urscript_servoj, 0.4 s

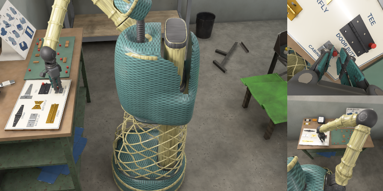R joints 137 15 43 123 -57 -46 34, 567 0 50, 0 0 -100, 64 -77 0, 20. Torso joints 500. Base. Camera -41 1354 1208, 4 -74 -67, -100 -5 0
servoj([2.3857, 0.2702, 0.7430, 2.1387, -0.9964, -0.8083, 0.5894])
rq_move(209)
set_torso([0.500])
set_base([0.000, 0.000, 0.0000])

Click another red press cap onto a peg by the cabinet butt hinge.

servoj([2.4310, 0.3373, 0.7315, 2.1651, -0.9792, -0.8459, 0.5409])
rq_move(197)
set_base([0.000, 0.000, 0.0001])
